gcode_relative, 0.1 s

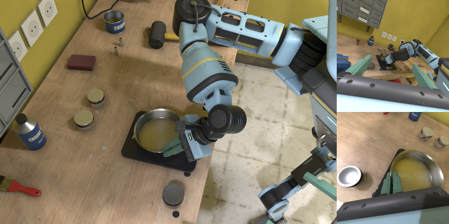R 493 -267 944, 59 -33 -74, -14 -94 31, 4. L 392 36 1134, 27 -96 -7, -94 -28 21, 110. Camera 704 127 1741, -28 -52 -81, -88 48 -1

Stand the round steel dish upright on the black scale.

T1 G91 G1 X-0.3 Y0.2 Z-3.9 A0.0 B0.0 C0.0 S0.2
